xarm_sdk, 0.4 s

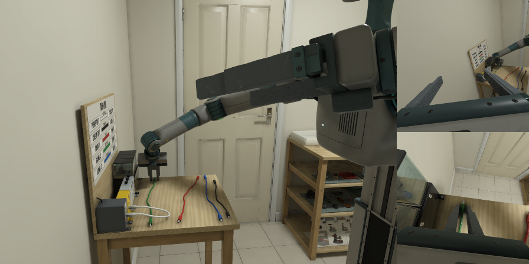R 669 -549 866, -1 -51 -86, -100 2 0, 22. L 512 299 1349, 69 -68 -23, -72 -68 -16, 128. Base. Camera 613 656 1380, -13 -96 -23, -99 13 0
right.set_servo_cartesian([668.7, -549.1, 866.5, 180.0, -30.9, -91.1])
right.set_gripper_position(145)
left.set_servo_cartesian([512.3, 299.0, 1348.9, -145.3, -73.6, -80.3])
left.set_gripper_position(850)
base.move(0.0, 0.0, 0.0)

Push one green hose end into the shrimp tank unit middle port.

right.set_servo_cartesian([668.8, -550.3, 868.5, 179.9, -30.9, -91.0])
right.set_gripper_position(0)
left.set_servo_cartesian([512.5, 298.9, 1348.9, -145.1, -73.6, -80.5])
base.move(-0.2, 0.0, 0.0)
